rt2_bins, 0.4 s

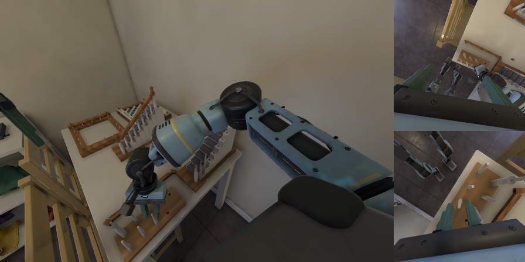R 404 4 111, -23 13 -96, 46 89 1, 26. L 440 176 451, 0 0 -100, 47 -88 0, 110. Base. Head -29 38. Camera 175 -42 605, 69 -39 -62, -49 -87 0

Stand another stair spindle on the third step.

0 128 128 123 128 128 128 194 128 128 128 128 128 128 0 128 128 128 128 128
